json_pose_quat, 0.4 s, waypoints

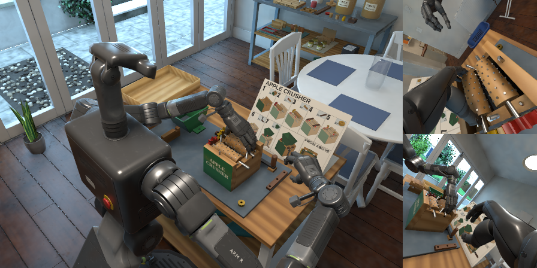R 441 -302 239, 32 56 -77, 39 66 64, 35, tips 15 22 125, 24 72 125, 6 72 125, -10 40 67, -21 39 60. L 493 -28 154, 24 2 -97, 0 100 2, 96, tips 10 14 121, 22 -113 120, 4 -112 124, -13 -107 122, -29 -105 102. Base. Camera -295 -637 1035, 53 55 -65, 72 -69 0
{"right": {"position": [0.441, -0.302, 0.239], "rotation": [0.089, 0.245, 0.907, 0.331], "gripper": 0.035, "thumb": [0.015, 0.022, 0.125], "index": [0.024, 0.072, 0.125], "middle": [0.006, 0.072, 0.125], "ring": [-0.010, 0.040, 0.067], "little": [-0.021, 0.039, 0.060]}, "left": {"position": [0.493, -0.028, 0.154], "rotation": [0.123, 0.003, 0.992, 0.010], "gripper": 0.096, "thumb": [0.010, 0.014, 0.121], "index": [0.022, -0.113, 0.120], "middle": [0.004, -0.112, 0.124], "ring": [-0.013, -0.107, 0.122], "little": [-0.029, -0.105, 0.102]}, "base": [0.000, 0.000, 0.000]}

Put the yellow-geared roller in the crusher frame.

{"right": {"position": [0.442, -0.303, 0.239], "rotation": [0.089, 0.245, 0.907, 0.330], "thumb": [0.015, 0.021, 0.125], "index": [0.024, 0.073, 0.125], "ring": [-0.010, 0.040, 0.066]}, "left": {"position": [0.494, -0.028, 0.150], "rotation": [0.116, 0.000, 0.993, 0.002], "thumb": [0.017, 0.000, 0.124], "index": [0.020, -0.093, 0.125], "middle": [0.004, -0.094, 0.126], "little": [-0.028, -0.105, 0.102]}}
